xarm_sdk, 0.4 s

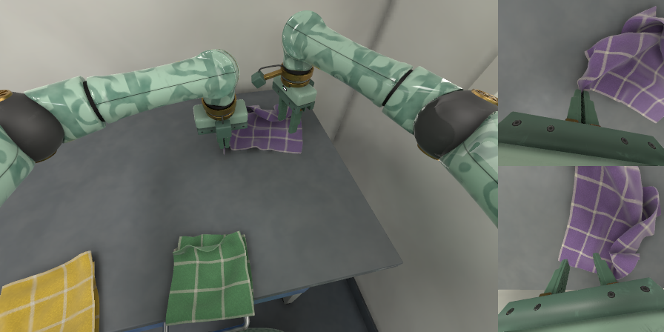R 614 -102 929, 0 0 -100, 91 42 0, 45. L 562 64 904, 14 3 -99, 21 -98 0, 3. Base. Head 0 52. Camera 158 0 1324, 61 0 -79, 0 -100 0
right.set_servo_cartesian([613.6, -101.9, 928.6, 179.8, -0.1, 114.9])
right.set_gripper_position(346)
left.set_servo_cartesian([562.1, 63.9, 903.7, -179.8, -8.1, 11.9])
left.set_gripper_position(24)
base.move(0.0, 0.0, 0.0)
head.move(-0.1, 52.0)

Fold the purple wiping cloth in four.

right.set_servo_cartesian([606.0, -105.3, 922.3, 179.9, -0.1, 127.1])
left.set_servo_cartesian([562.0, 63.9, 903.7, -179.8, -8.1, 11.8])
left.set_gripper_position(46)
base.move(0.1, -0.1, 0.0)
head.move(0.0, 52.0)
